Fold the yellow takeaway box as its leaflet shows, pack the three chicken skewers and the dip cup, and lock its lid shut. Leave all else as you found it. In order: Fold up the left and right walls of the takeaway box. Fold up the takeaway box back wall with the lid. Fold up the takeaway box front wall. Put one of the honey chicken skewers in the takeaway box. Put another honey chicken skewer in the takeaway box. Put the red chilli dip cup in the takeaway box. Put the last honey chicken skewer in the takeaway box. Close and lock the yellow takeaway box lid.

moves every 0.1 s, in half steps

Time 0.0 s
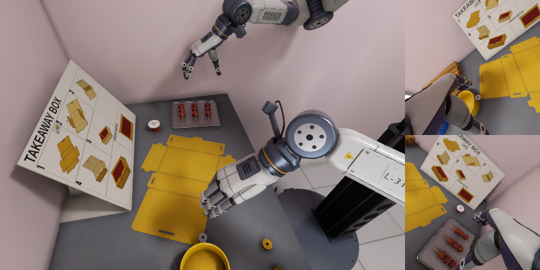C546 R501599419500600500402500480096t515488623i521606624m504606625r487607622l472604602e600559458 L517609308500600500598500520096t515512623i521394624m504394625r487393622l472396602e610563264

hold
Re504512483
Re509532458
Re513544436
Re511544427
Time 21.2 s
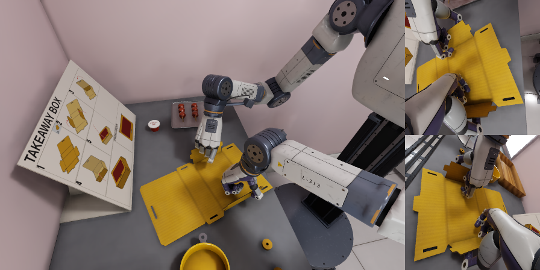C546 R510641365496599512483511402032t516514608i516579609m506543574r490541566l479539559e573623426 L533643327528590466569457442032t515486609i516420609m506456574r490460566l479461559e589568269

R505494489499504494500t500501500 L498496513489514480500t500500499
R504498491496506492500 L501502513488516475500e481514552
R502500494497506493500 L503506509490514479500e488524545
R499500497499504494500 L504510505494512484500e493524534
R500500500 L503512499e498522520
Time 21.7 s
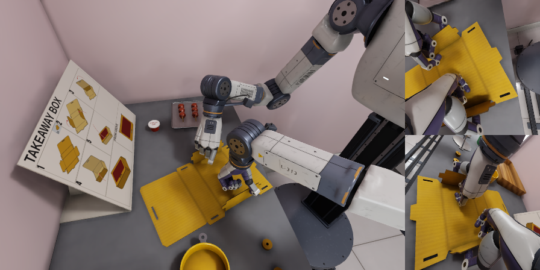C546 R511641363502599511480511403032t515515609i516579609m506543574r490541566l479539559e572623424 L533644329538581456552442438032t515486608i516421609m506456574r490460566l479461559e585571280

L501516498498502496500e504522512
Rt500500499 L501518498t500499500i500500501e503518509
L501522498e507522507
hold
L506520495i499495502
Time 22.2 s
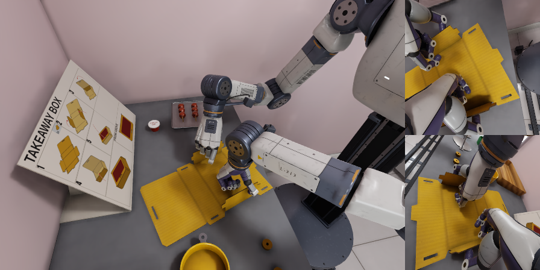C546 R511641364502599511480511403032t515514608i516579609m506543574r490541566l479539559e572623424 L533645330537582456553443437030t515485608i516425608m506456574r490460566l479461559e586575282

Li499494502
Li499493502
Lt501500501i499492503
Rt501500501 Li499491503
R497502498 Li499491503
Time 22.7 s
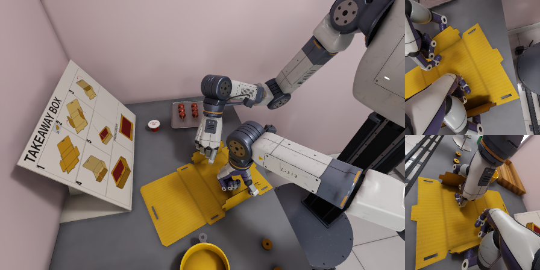C546 R511641364502599511480511403032t515514608i516579609m506543574r490541566l479539559e572623424 L533645330536583457553444437030t516485609i516424609m506456574r490460566l479461559e586575281

Li499490502
hold
Li499489502
Lt500500499
Li498489502
R490494500497504501500 L505522496498500496500t499500499i498488501
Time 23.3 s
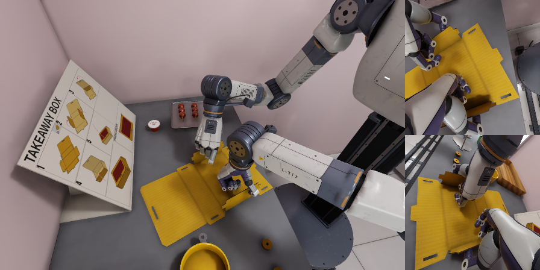C546 R511641363502599511480511403032t516514609i516579609m506543574r490541566l479539559e572623424 L533645330536583457553444437031t516486608i516423609m506456574r490460566l479461559e586575281

R480482501497512501500 L506526495501500498500e508520498
R467470502496520502500 L505530493501500498500e513528499
R457464499494528501500t500501499 L503532495i499487501e509526508
R447470495493532503500 L505532496i498486502e504522515
R441486491495536504500
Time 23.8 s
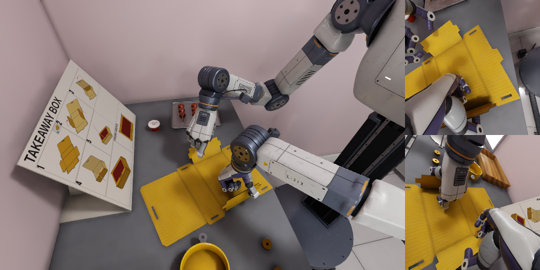C546 R503633363502600506462506408031t516515608i516579609m506543574r490541566l479539559e569622420 L533646330533586461555449434030t515486608i516424608m506456574r490460566l479461559e589579279

R436498487495536504500 Li498484502
R435502485495536504500t500499500
R434502484494538505500 Li498483502
R434502484495538507500e491502457
R435504485495536507500 Li498482503
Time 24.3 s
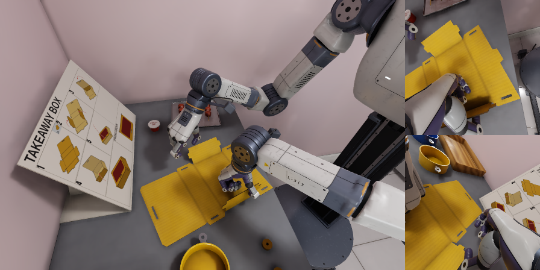C546 R487632359499600501433500425032t516514608i516579609m506543574r490541566l479539559e565622411 L533646330533586461555449434031t515486608i516424608m506456574r490460566l479461559e589579278

R435504485494536505500 Lt501500501i498481503
R434512479494536505500e486492471
R432530472495536507500e481490478 Li498481502
R433550466497532505500e484490477 Li498480502
R442566460497526505500e481490485
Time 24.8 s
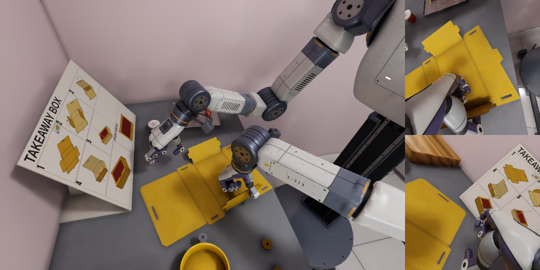C546 R471637352494600497414494450032t516514608i516579609m506543574r490541566l479539559e561620403 L533646329533586461555449434031t516486609i516424609m506456574r490460566l479461559e589579278

R456568465498518503500e488494489 Lt500499499
R472562481 Li498479502
R487546491
R495530494 Li498478502
R496518495
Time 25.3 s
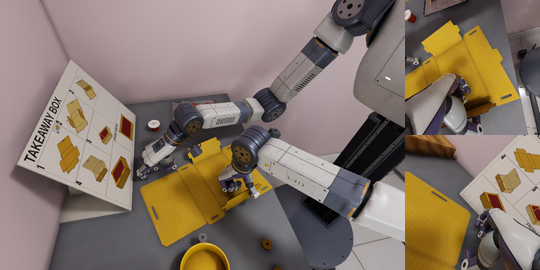C546 R466649347493600496410492457032t516514608i516579609m506543574r490541566l479539559e560619401 L533646329533586461555449434031t516485608i516423609m506456574r490460566l479461559e589579278

Li498477502
R494508501500502500500
Li498477501
Li498476501
R496506499
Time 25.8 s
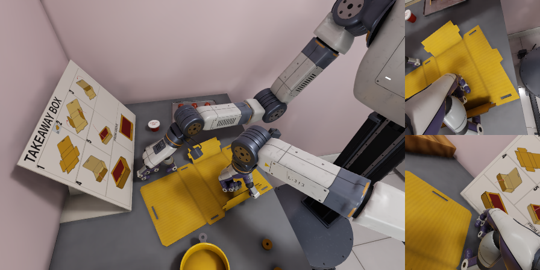C546 R466650347492600496410491458032t516514608i516579609m506543574r490541566l479539559e560619400 L533646329533586461555449434031t516485608i516423609m506456574r490460566l479461559e589579278

R498506496t499500501e497498508
R500506493e494496513 Li497476501
R498506492e493496514
R498506492e494498508 Lt499500500
R497506493 Li497475501
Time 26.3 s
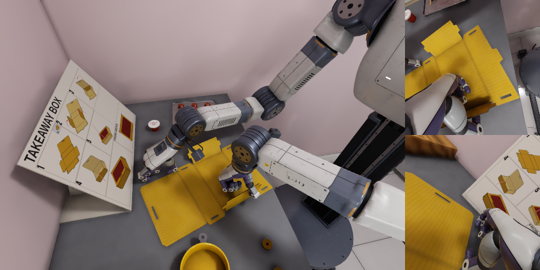C546 R467649345492600497410491458032t514515608i516579609m506543574r490541566l479539559e559618403 L533646329533586461555449434031t515485608i516423609m506456574r490460566l479461559e589579278

R498504496t501500500
R497500498t502500500
R497496498498500496500
R496492499493500493500t503499500
R496492499486498485500t504499500
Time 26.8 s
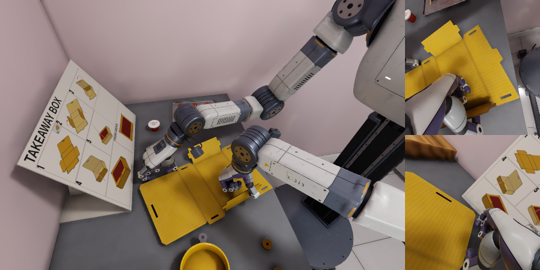C546 R467648345495600493410493458031t513515608i516579609m506543574r490541566l479539559e558618403 L533646329533586461555449434031t515486608i516423609m506456574r490460566l479461559e589579278

R494492501480498479500
R494494498477496474500t505499501 Lt501500500i498474501
R494496498475492473500 Li498474500
R495498497473488476500t505499501
R496498495470484480500
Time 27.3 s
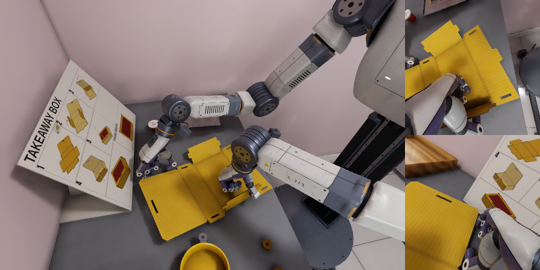C546 R468646345517595474413502452031t514515609i516579609m506543574r490541566l479539559e553615404 L533646329533586461555449434031t516486608i516422609m506456574r490460566l479461559e589579278

R496502495469480481500t506499500
R497502493469480481500t506498500 Li498474500
R497504493471480482500
R496506492472480484500
R496506492477484487500
